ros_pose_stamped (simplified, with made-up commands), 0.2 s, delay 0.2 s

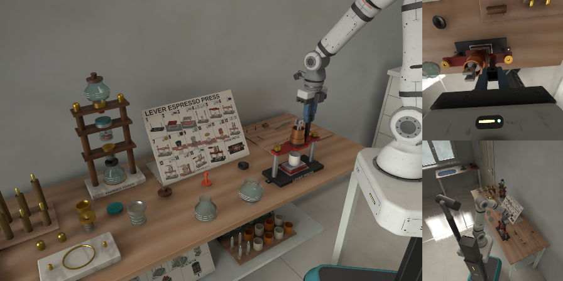R 321 -231 221, 0 0 -100, -77 -64 0, 20. Base. Camera 536 899 717, 13 -87 -47, -99 -13 -2
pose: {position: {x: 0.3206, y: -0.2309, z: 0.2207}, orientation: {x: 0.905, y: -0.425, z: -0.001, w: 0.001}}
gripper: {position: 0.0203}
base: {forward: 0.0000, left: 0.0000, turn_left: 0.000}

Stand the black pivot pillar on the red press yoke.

pose: {position: {x: 0.3207, y: -0.2310, z: 0.2154}, orientation: {x: 0.905, y: -0.425, z: -0.002, w: 0.000}}
gripper: {position: 0.0323}
